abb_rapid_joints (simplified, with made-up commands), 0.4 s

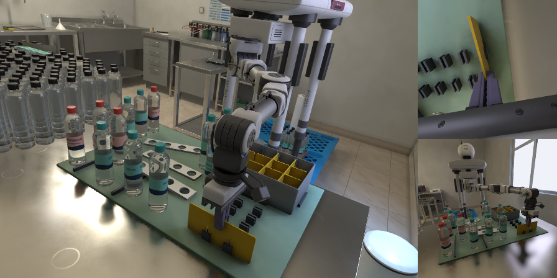R joints -59 89 91 43 -90 -88 94, 796 418 79, 0 0 -100, 98 19 0, 2. Torso joints 616. Base. Camera 1187 700 513, -67 -60 -43, -70 71 11
MoveAbsJ [-58.6,89.2,91.3,43.3,-90.3,-88.4,94.4], v10, fine, tool0;
g_MoveTo 2.2;
Set_torso [616.1];
Set_base [0.0,0.0,0.0];

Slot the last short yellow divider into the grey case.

MoveAbsJ [-58.8,90.4,90.4,43.9,-90.5,-89.8,94.1], v20, fine, tool0;
g_MoveTo 0.0;
